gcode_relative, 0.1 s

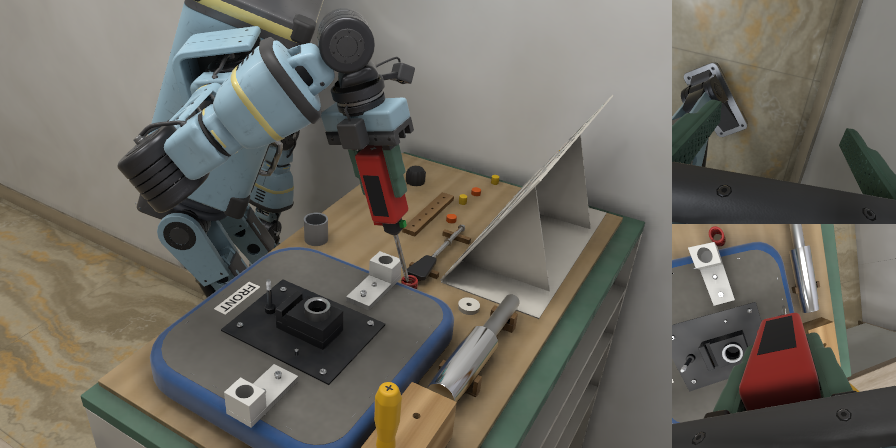R 317 -577 1172, 26 -6 -96, 83 -49 26, 42. L -25 279 341, -4 9 -100, 50 87 6, 110. Base. Camera 313 -1421 1648, -6 84 -54, 100 7 0

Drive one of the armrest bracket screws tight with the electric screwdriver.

T1 G91 G1 X-6.3 Y16.3 Z-15.9 A0.7 B3.0 C0.0 S31.8
